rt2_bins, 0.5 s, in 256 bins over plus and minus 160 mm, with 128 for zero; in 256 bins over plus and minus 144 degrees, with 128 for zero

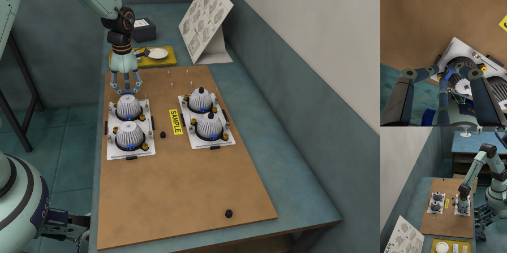R 304 332 74, -1 -1 -100, -2 -100 1, 22, tips 0 -19 146, 17 9 147, -17 9 146. Base. Camera 332 -469 637, 18 70 -69, 98 -21 4

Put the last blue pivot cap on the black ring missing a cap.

0 127 128 117 128 128 128 219 128 128 128 128 128 128 128 128 128 128 128 128
